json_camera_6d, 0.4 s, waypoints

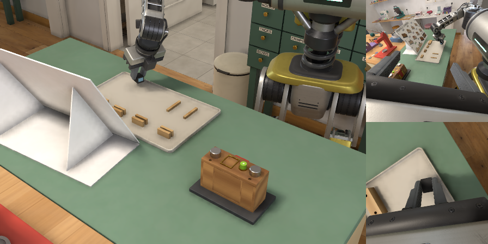R -137 -148 1414, -26 49 83, 84 -31 45, 23. L 418 -247 1009, -94 7 33, 32 -18 93, 110. Base. Camera 734, 0 -82 -57
{"right": {"position": [-0.137, -0.148, 1.414], "rotation": [-0.482, -0.812, 0.330, 0.836, -0.313, 0.451], "gripper": 0.023}, "left": {"position": [0.418, -0.247, 1.009], "rotation": [-0.128, -0.981, -0.144, 0.316, -0.178, 0.932], "gripper": 0.110}, "base": [0.000, 0.000, 0.000]}

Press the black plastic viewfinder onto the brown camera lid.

{"right": {"position": [-0.121, -0.193, 1.344], "rotation": [-0.574, -0.774, 0.266, 0.754, -0.374, 0.540], "gripper": 0.000}, "left": {"position": [0.418, -0.247, 1.009], "rotation": [-0.128, -0.981, -0.144, 0.316, -0.178, 0.932], "gripper": 0.110}, "base": [0.000, 0.000, 0.000]}
